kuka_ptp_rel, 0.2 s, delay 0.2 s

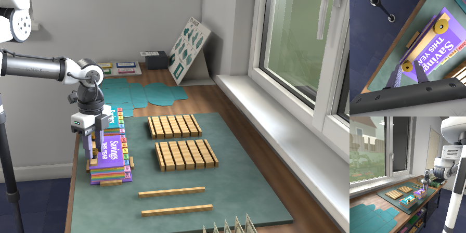R joints 112 93 -105 130 83 -76 -122, 476 -271 101, 0 0 -100, 64 77 0, 34. Torso joints 674. Base. Camera 521 -1247 627, 17 90 -40, 98 -17 2

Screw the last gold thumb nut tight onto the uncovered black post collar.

PTP_REL {A1 -0.03, A2 -0.01, A3 -0.03, A4 -0.03, A5 0.03, A6 -0.05, A7 -2.34}
GRIP(0.0)
